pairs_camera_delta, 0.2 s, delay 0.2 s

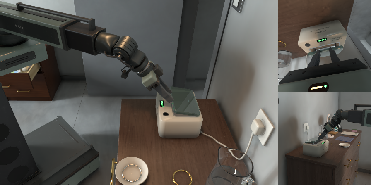R 115 11 874, 63 61 48, -1 -61 79, 36. Camera 1477, 1 -79 -61

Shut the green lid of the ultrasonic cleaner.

position x=-1 y=+15 z=+11 rotation rx=+0.0 ry=-4.1 rz=+5.4 grip=+20
